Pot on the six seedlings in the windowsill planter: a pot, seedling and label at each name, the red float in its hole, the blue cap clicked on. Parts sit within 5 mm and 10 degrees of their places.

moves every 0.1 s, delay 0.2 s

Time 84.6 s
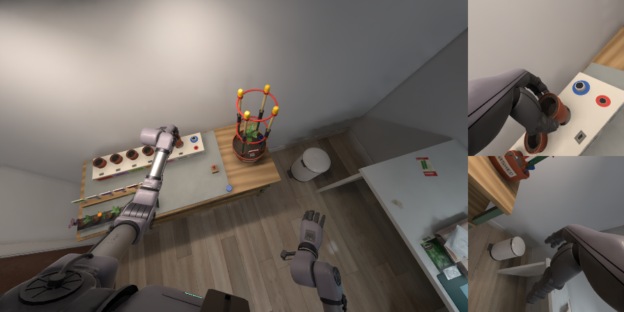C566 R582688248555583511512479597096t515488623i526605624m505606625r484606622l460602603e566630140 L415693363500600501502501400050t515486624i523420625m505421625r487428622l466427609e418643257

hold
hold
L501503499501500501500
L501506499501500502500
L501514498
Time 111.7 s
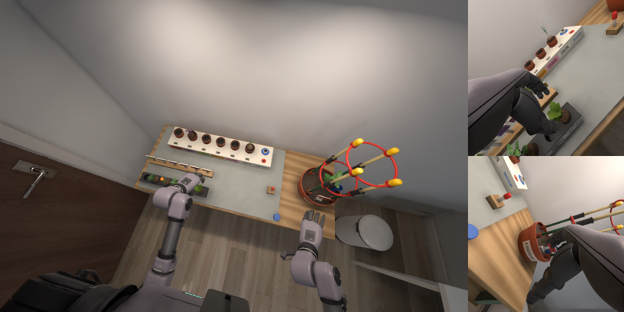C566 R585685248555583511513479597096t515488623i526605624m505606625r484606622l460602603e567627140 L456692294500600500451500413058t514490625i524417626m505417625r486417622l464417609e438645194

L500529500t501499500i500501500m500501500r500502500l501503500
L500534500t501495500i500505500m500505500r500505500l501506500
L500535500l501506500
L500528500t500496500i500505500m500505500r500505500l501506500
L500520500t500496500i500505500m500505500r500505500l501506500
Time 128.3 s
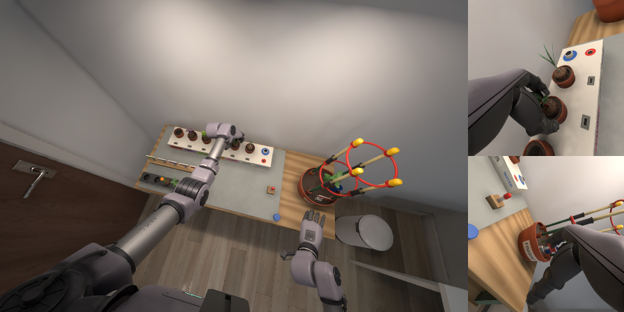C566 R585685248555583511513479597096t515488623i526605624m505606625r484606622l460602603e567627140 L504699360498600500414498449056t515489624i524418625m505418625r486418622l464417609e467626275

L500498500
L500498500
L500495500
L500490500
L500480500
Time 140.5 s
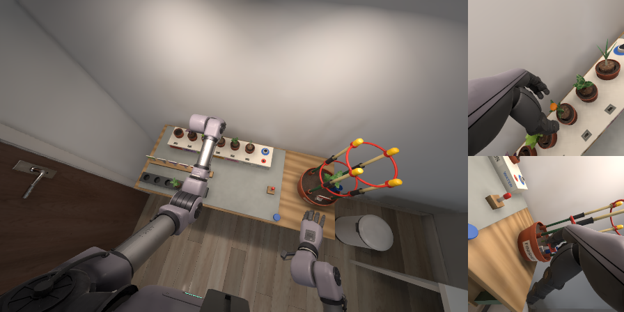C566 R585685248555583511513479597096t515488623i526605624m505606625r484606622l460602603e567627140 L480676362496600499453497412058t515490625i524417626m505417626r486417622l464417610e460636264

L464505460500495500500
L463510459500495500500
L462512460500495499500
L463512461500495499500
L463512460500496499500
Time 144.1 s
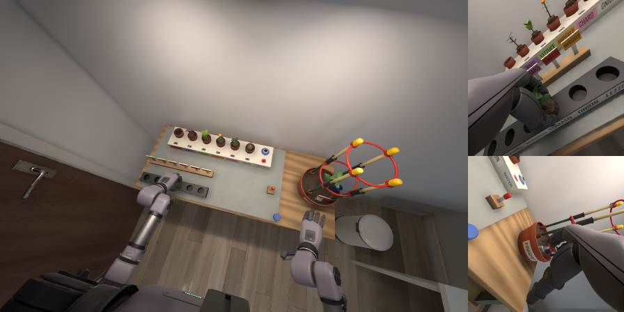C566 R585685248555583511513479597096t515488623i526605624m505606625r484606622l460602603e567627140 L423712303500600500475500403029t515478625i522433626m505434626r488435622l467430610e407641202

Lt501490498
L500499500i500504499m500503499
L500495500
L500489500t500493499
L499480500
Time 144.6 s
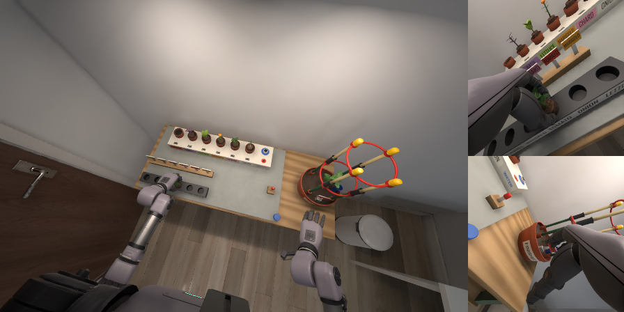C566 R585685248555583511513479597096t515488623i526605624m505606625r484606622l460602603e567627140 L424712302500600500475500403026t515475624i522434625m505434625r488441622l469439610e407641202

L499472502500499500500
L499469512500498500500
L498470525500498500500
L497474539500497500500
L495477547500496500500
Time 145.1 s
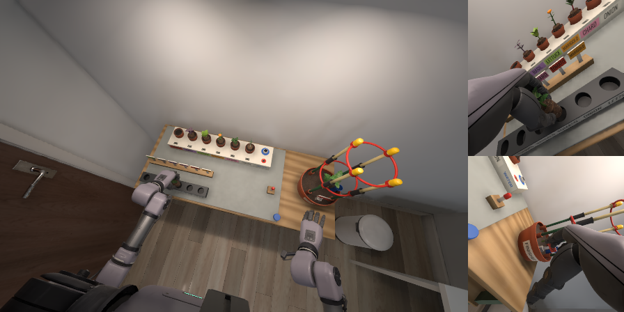C566 R585685248555583511513479597096t515488623i526605624m505606625r484606622l460602603e568627140 L423700305500600500477500403025t515475624i522434625m505435625r488441622l469439610e401639205

L496483551500495500500
L495487553500495500500
L495489553500495500500
L495490555500495500500
L496491554500494501500
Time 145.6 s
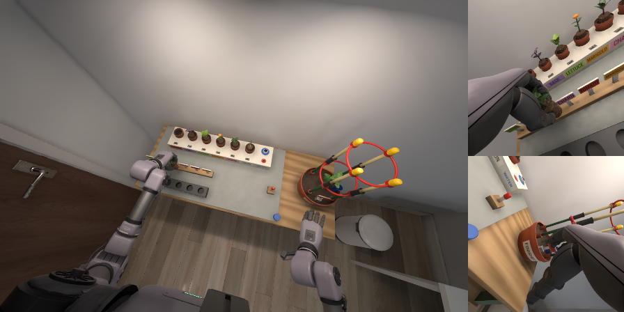C567 R578689243555583511513479597096t515488623i526605624m505606625r484606622l460602603e560632136 L414695326500600500484500401025t515475624i522435625m505435625r488441622l469439610e398647225

L496491553501494501500t501494499i500505499m500504499r500501500l500501500
L495491553501495500500
L494491555501495500500
L495493555500495501500
L497497551500495501500
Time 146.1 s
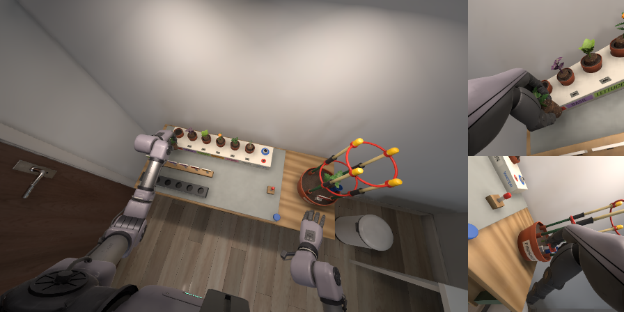C566 R585685248555583511513479597096t515488623i526605624m505606625r484606622l460602603e567627140 L418686358501600500494500400024t515475624i522436625m505436625r488441622l469440610e416639256

L497504543501496501500
L497510534501497501500
L498513520501498501500
L499511509
L500508502500499500500
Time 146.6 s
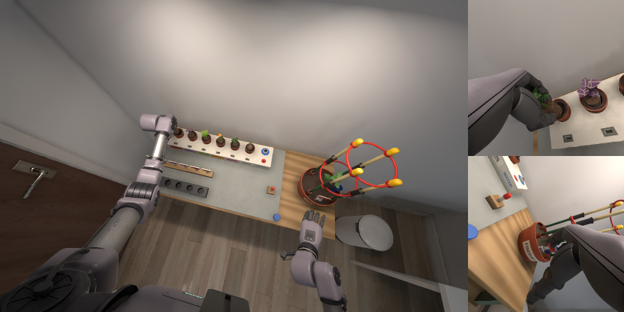C566 R585685248555583511513479597096t515488623i526605624m505606625r484606622l460602603e567627140 L417687380500600499501499400024t515475624i522436625m505436625r488442622l469440610e426628277

hold
hold
hold
L499503502496500501500
L499505504493500502500
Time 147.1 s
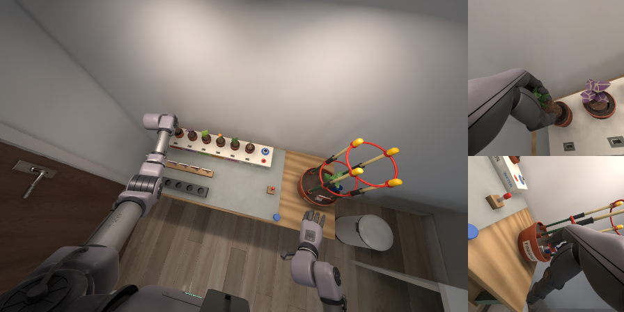C566 R585685248555583511513479597096t515488623i526605624m505606625r484606622l460602603e567627140 L417689382500600500502500400024t515475624i522436625m505436625r488442622l469440610e427627278

L500510504494500502500
L501516501
L501520498
L500517500t501495499i500502499m500501499
L500511501t500498500i500501500m500501500
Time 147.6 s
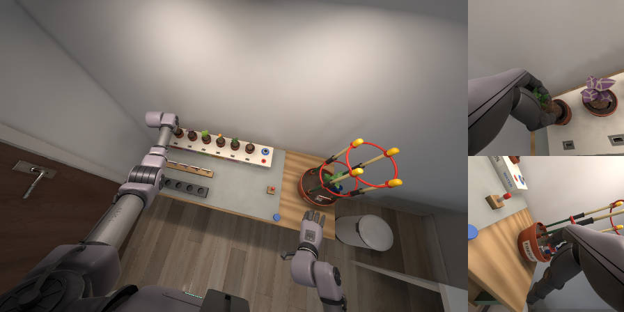C567 R578689243555583511513479597096t515488623i526605624m505606625r484606622l460602603e560632136 L410699378498600492502492400024t515475624i522436625m505436625r488442622l469440610e424625282

L500504501t500501500i500499500m500499500
Lr500499500l500499500
Lt500501500i500499500m500499500r500498500l500498500
L499500500t500501500i500499500m500499500
Lt500503500i500497500m500497500r500496500l499496500
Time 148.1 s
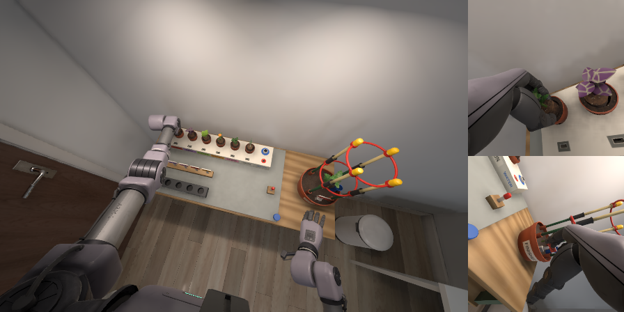C566 R585685248555583511513479597096t515488623i526605624m505606625r484606622l460602603e567627140 L417698382498600493502493400027t515477624i522434625m505435625r488441622l469439610e433617289

Lt500506500i501492500m500492500r499492500l498492500
Lt500508500i501490500m500489500r499490500l497488500
Lt500510500i501488500m500488500r499486500l497487500
Lt500509500i501489500m500490500r499488500l497486500
Lt500505500r499488500
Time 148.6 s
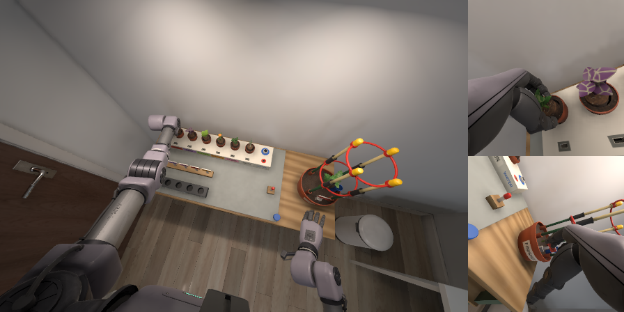C566 R585685248555583511513479597096t515488623i526605624m505606625r484606622l460602603e567627140 L417698382498600493502493400046t515485624i523424626m505423626r487429622l466426610e433617289

Lt500501500i500497500
hold
hold
L501499500
hold
L500498500
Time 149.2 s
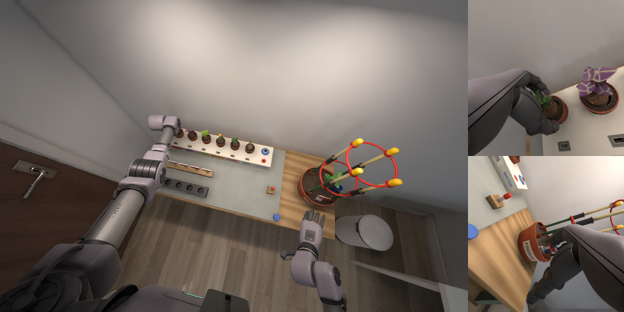C566 R585685248555583511513479597096t515488623i526605624m505606625r484606622l460602603e567627140 L417698382498600493502493400057t515489624i524417626m505417625r486417622l464417610e433618289

L500498500
L499497500
L500496499
L500493500
L500487500
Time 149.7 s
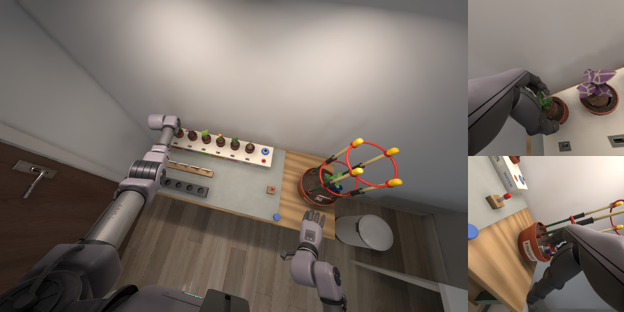C566 R585685248555583511513479597096t515488623i526605624m505606625r484606622l460602603e567627140 L417697382498600492502493400057t515489624i524417626m505417625r486417622l464417610e432619287

L500478500
L500472499
L500468500
L500470501
L500479500
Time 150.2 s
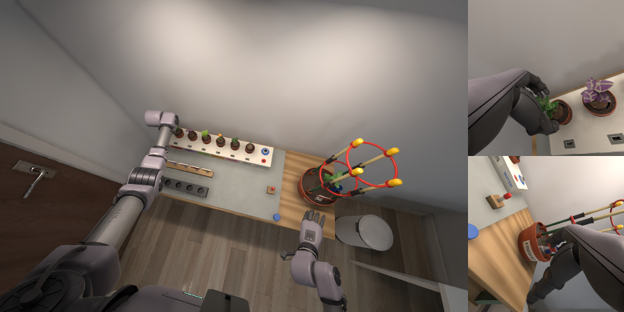C566 R585685248555583511513479597096t515488623i526605624m505606625r484606622l460602603e567627140 L417687382498600493502493400057t515489624i524417626m505417625r486417622l464417610e429624282

L500488500
L500495500
hold
hold
hold
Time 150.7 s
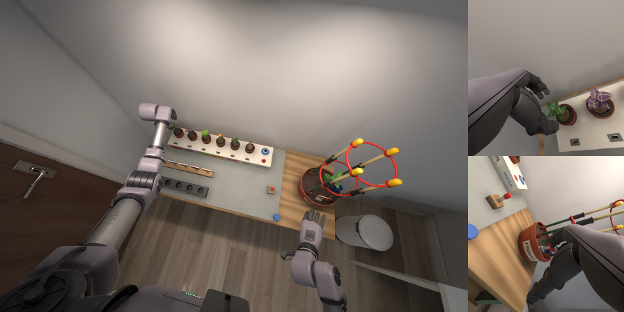C566 R585685248555583511513479597096t515488623i526605624m505606625r484606622l460602603e567627140 L417679382498600493502493400057t515489624i524417626m505417625r486417622l464417610e427625282

hold
Lt500504501i500495501m500497500r500504499
Lt500512501i501487501m500490501r502522491l503512499
Lt500519499i501484500m500483500r503537473l507536487
Lt501518498i501486499m500481500r502535455l509544465
Li501490498m500486499r501519456l505529456
Lr500506472l501509465
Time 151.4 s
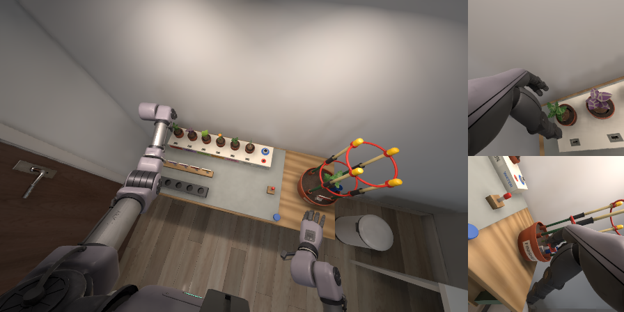C566 R585685248555583511513479597096t515488623i526605624m505606625r484606622l460602603e567627140 L417679382498600493502493400091t515507624i525400626m505401626r489454594l472453596e427625282

Ll500500486
Lt500501500l500500495
L500499499t500498501i500503501m500503500r500500499l500500497
L502494496500501499500t500494501i499507501m500506500
L505490490501502499500t500491501i499510501m500509500
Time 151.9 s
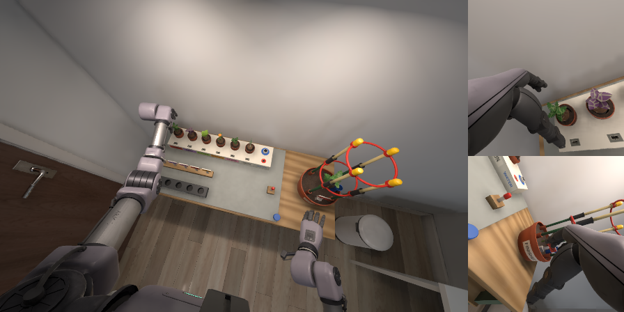C566 R585685248555583511513479597096t515488623i526605624m505606625r484606622l460602603e567627140 L417679382498600493502493400096t515512623i526395625m505394625r489460566l473463561e427625281

L510487478502504499500t499490501i499510500m500510500
L517491465502506499500t499490500i499509500m500511500
L521499454503509499500t500489500i499510500m500511500
L524508450503510499500t500489500i499510500m500511500
L524514449503510499500t500489500i499510500m500511500
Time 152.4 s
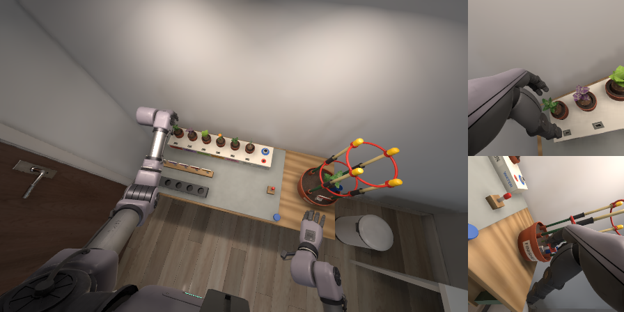C567 R578689244555583511513479597096t515488623i526605624m505606625r484606622l460602603e560632136 L416679365499600497493496400071t515496625i524411626m505410625r489460566l473462560e415640263

L524517450503509498500t500489500i499510500m500511500
L524520452503509498500t500490500i499510500m500511500
L523524452503509499500t500491500i499511500m500511500
L522529454502509499500t500490500i499511500m500511500
L520531458502508498500t500490500i499507500m500511500
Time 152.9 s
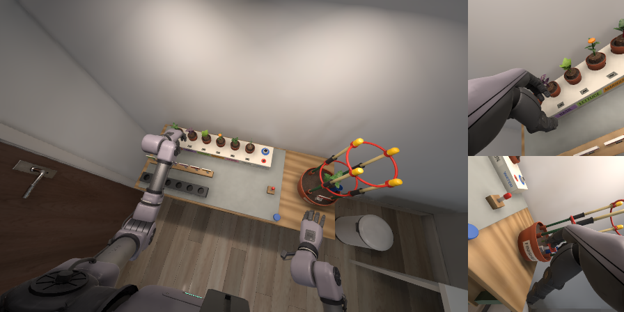C567 R578689244555583511513479597096t515488623i526605624m505606625r484606622l460602603e560632136 L428688340500600503477503403038t515481625i523427626m505427625r489460566l473462560e414650236

L518528464502507498500t500490500i499507500m500505500
L514524470502506499500t500496500m500504500
L509518480t500498500i500502500m500501500
L505511490501502500500t500496499i500504499m500504499r500500499l500500499
L502505497t500498500i500501500m500501500r500500499l500500501
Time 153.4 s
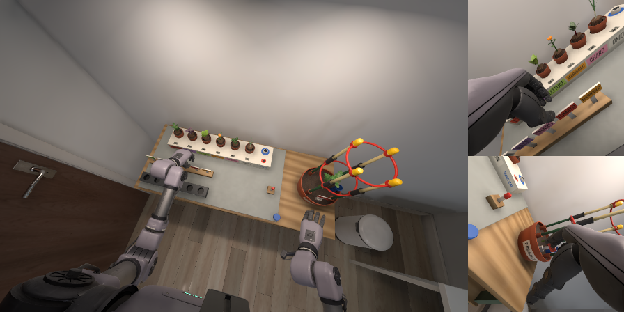C566 R585685248555583511513479597096t515488623i526605624m505606625r484606622l460602603e567627140 L443697327502600506466507406017t515470625i522438626m505437626r489460566l473462560e424649221

Lr500500501l500500501
Li500499500r500500501l500500501
hold
L500501500l500500499
L500503500
L500509500t500496500i500503500m500503500
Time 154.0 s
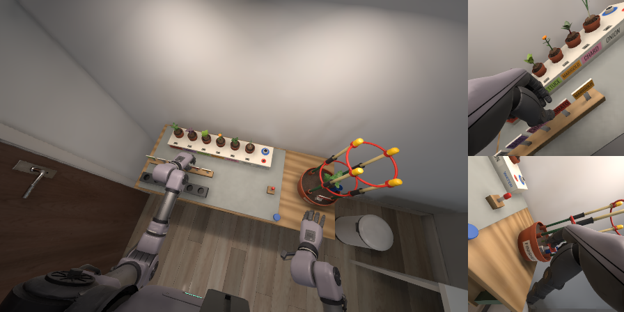C566 R585685248555583511513479597096t515488623i526605624m505606625r484606622l460602603e567627140 L444698326502600507466507406014t515468625i522439625m505439625r489460566l473462560e425649220

L500518500t500494500i499505500m500505500
L500520500t500494500i499506500m500506500
L500512499t500494500i499506500m500506500
Lt500494500i499506500m500506500
L500500500t500495498i500503499m500502499
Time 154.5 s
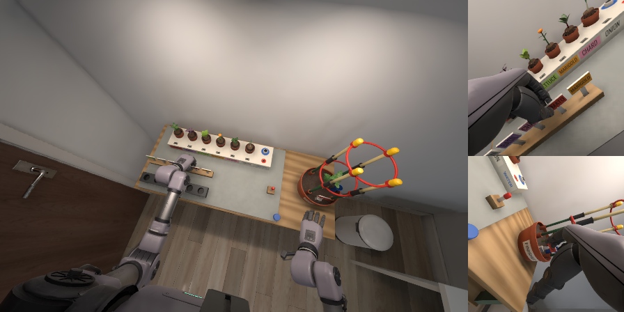C566 R585685248555583511513479597096t515488623i526605624m505606625r484606622l460602603e567627140 L444705326502600506466507406002t515462625i521444626m505445626r489460566l473462559e426649221

Lt503478490i499511495m500509494r500500498l500500499
Lt506463479i499518490m500516489r500500497l500500497
Lt507458473i498522488m500520487r500500497
L500498500t507460475r500500497
L500493500i498524488r500500497l500500498
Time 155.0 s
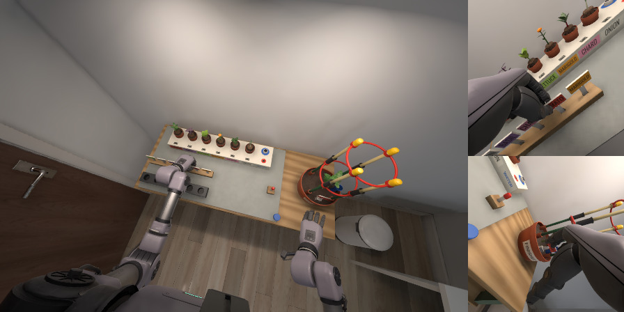C566 R585685248555583511513479597096t515488623i526605624m505606625r484606622l460602603e567627140 L444705326502600507466507406000t515458624i521446625m505447625r489460564l473462557e426649220

L500485501r500500497l500500498
L499475502r500500497l500500498
L494469507r500499497l500499498
L483471519
L473478531r500499498l500499498
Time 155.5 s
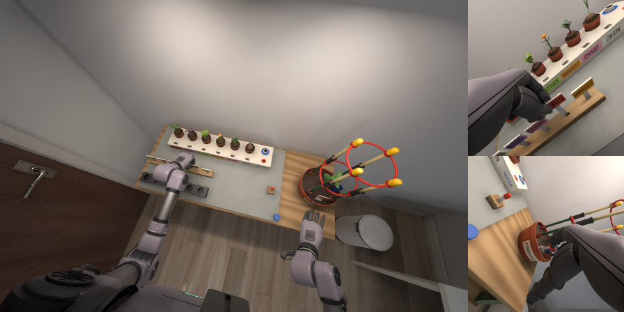C566 R585685248555583511513479597096t515488623i526605624m505606625r484606622l460602603e567627140 L443696327502600507466507406000t515458623i521446625m505447625r489460559l473462554e424648221

L466482540
L463484543r500499498l500499498
L463485543
L463486544
L464490543
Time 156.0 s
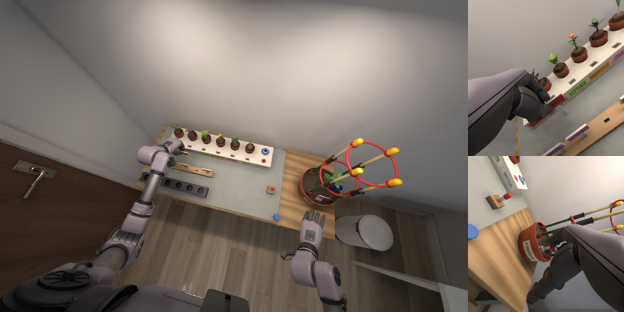C566 R585685248555583511513479597096t515488623i526605624m505606625r484606622l460602603e568627140 L427687346502600506465507406000t515458623i521446625m505447625r488458556l472461551e409642240

L465496541
L470504535
L478511525
L488515514500500500500
L496512505
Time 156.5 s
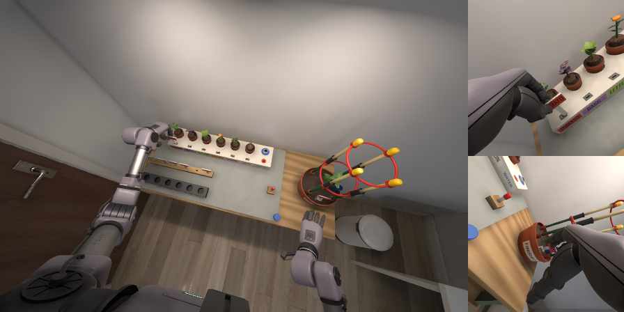C567 R578689244555583511513479597096t515488623i526605624m505606625r484606622l460602603e560632136 L404690361503600506465507406000t515458623i521446625m505447625r488458556l472461551e400638256

L500507501
hold
hold
L500502499503497499500
L500505498506496498500
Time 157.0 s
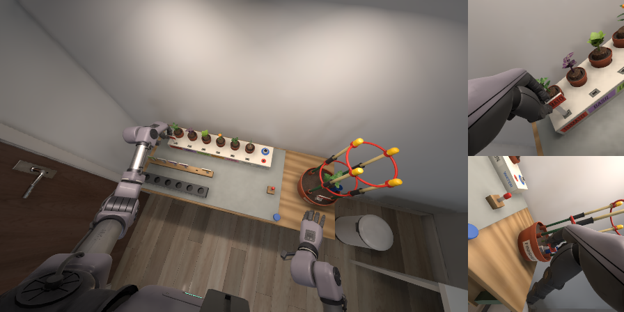C566 R585685248555583511513479597096t515488623i526605624m505606625r484606622l460602603e567627140 L410689367503600506465507406000t515458623i521446625m505447625r488458556l472461551e408633262

L500505498505497498500
L500503499
L500503501
L500505500
L500504500
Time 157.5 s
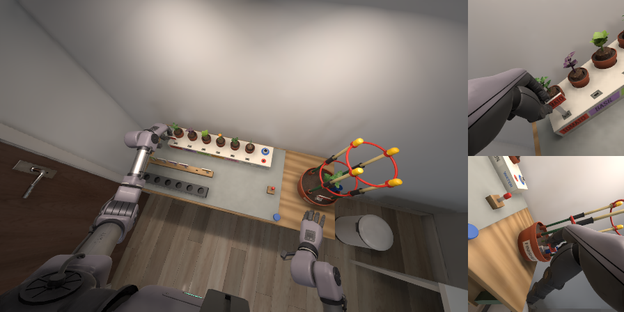C566 R585685248555583511513479597096t515488623i526605624m505606625r484606622l460602603e567627140 L410691366505599512470513406000t515458623i521446625m505447625r488458556l472461551e408635258

hold
hold
L500508500t507461476i498525487r500499500l500499500
L500516500
L500519500
L500516500t505469484i498519491m500515492
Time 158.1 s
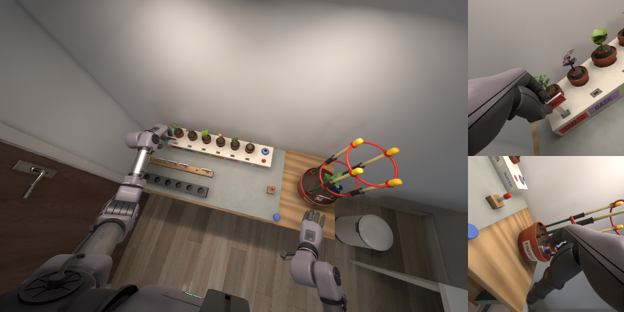C566 R585685248555583511513479597096t515488623i526605624m505606625r484606622l460602603e567627140 L410694366505599512470513406000t515458624i521446625m505447625r488457556l472460551e409635260

L500511500t502489496i499507498m500505498
L500505500t500501500i500499500m500499500
hold
hold
Lt500500499i500499500m500500499
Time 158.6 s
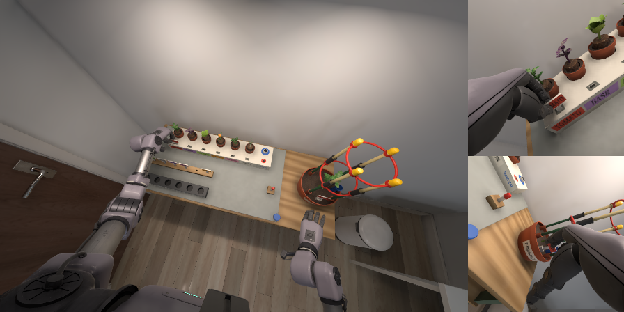C566 R585685248555583511513479597096t515488623i526605624m505606625r484606622l460602603e567627140 L410700366505599512469513406001t515461624i521444626m505445625r488457556l472460551e411635261

Lt500502500i500497500m500497500
Lt500506500i501494500m500494500r500501503l500501502
Lt500507500m500494500r500501505l501502505
Lt500505500i500497499m500497500r500501505l501502506
Lr500501505l500502505
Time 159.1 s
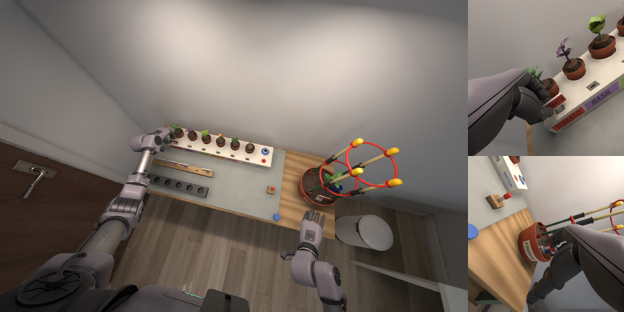C566 R585685248555583511513479597096t515488623i526605624m505606625r484606622l460602603e567627140 L410700366505599512469513406009t515464624i522440626m505441625r488458558l472460552e411635261

Lr500501505l500501503
L500497500r500501504l500500502
L500493500i500500501
L500485500l500500501
L500474500
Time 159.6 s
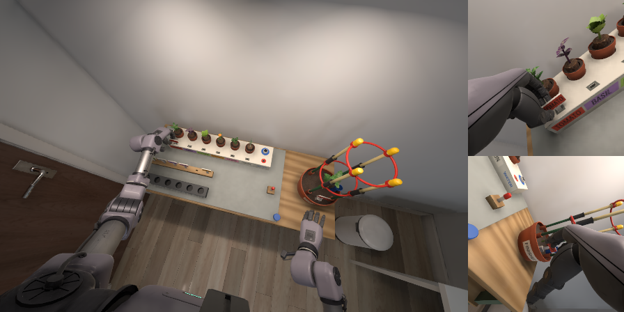C566 R585685248555583511513479597096t515488623i526605624m505606625r484606622l460602603e567627140 L410699366505599512470513406014t515468624i522438625m505439625r489459565l473462559e410635260

L500465497
L500466488499500501500
L501473475498501501500
L502485460
L502499452498502500500
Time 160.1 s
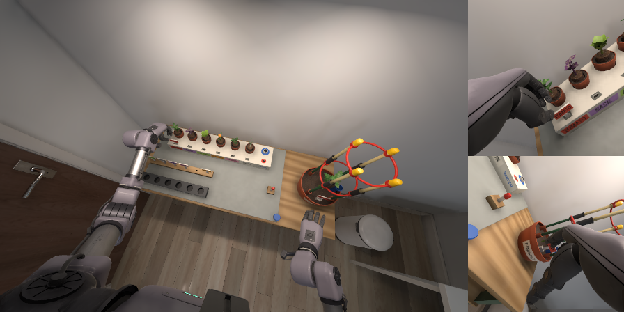C566 R585685248555583511513479597096t515488623i526605624m505606625r484606622l460602603e568627140 L410685363503599512469512406014t515468624i522438626m505439625r489459566l473463559e402635253

L502516452497502500500
L502527458497502500500
L502532466498501500500
L501530473499501501500
L501522482
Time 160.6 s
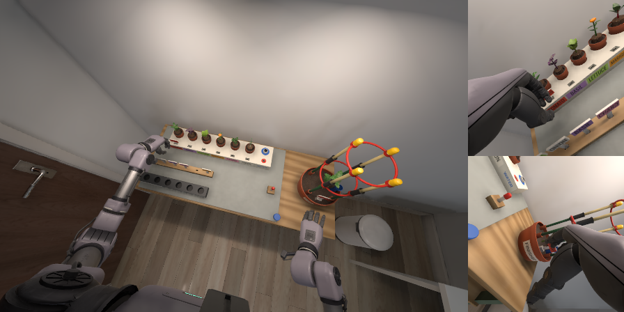C567 R578689244555583511513479597096t515488623i526605624m505606625r484606622l460602603e560631136 L404694337503600508466508406014t515468624i522438626m505439625r489459566l473463559e387640229

L500513491499501500500
L500506496
hold
hold
hold
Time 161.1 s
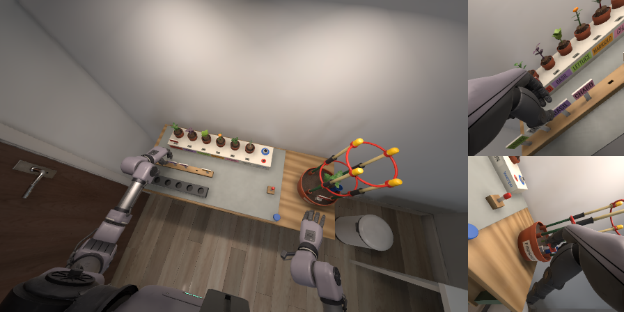C566 R585685248555583511513479597096t515488623i526605624m505606625r484606622l460602603e567627140 L411698334502600507465507406014t515468624i522438626m505439625r489459566l473463559e395637229

L500503501500499500500
L500507500i500503500m500501501
L501515500t500496501i499506500m500504501
L500521500i499506499m500505500
L500516500t500496500i499507499m500506499
